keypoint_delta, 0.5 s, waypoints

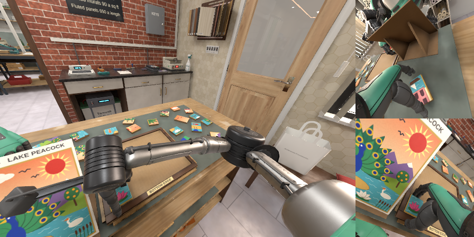R -143 362 164, 9 98 -16, -51 18 84, 67, tips 15 6 124, 23 88 125, 6 89 125, -10 40 65, -22 40 59. L -473 360 225, -1 100 -1, -94 0 34, 96, tips 15 11 123, 24 -104 124, 6 -105 125, -10 -40 66, -21 -39 60. Base. Camera 405, 4 52 85, 100 -7 0

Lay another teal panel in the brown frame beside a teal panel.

R500500500498501503503500495t500500500i501499500m500497500r500500501l501499501 L500519500500499502500500502t500498501i500502501m500502500r500500499l500500500 B500500500
